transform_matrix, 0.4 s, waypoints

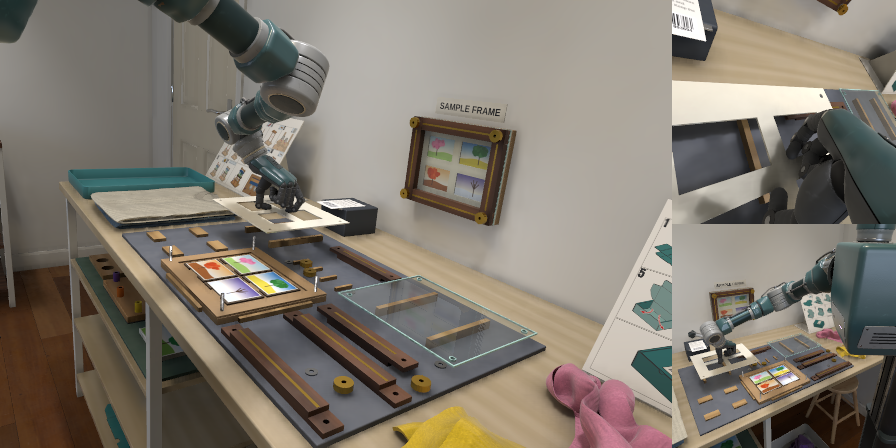R 523 -370 885, -1 0 -100, -17 -99 0, 19, tips 17 23 106, 17 70 108, 6 43 67, -10 42 60, -22 41 54. Base. Camera -589 -444 1188, 96 -5 -27, -3 -99 10
matrix: 0.985 -0.172 -0.007 0.523 -0.172 -0.985 -0.001 -0.370 -0.006 0.003 -1.000 0.885; gripper: 0.019; thumb: 0.017 0.023 0.106; index: 0.017 0.070 0.108; middle: 0.006 0.043 0.067; ring: -0.010 0.042 0.060; little: -0.022 0.041 0.054
base: 0.000 0.000 0.000

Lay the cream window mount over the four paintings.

matrix: 0.985 -0.173 -0.015 0.362 -0.173 -0.985 -0.002 -0.339 -0.014 0.004 -1.000 0.884; gripper: 0.015; thumb: 0.016 0.024 0.105; index: 0.018 0.066 0.106; middle: 0.006 0.044 0.067
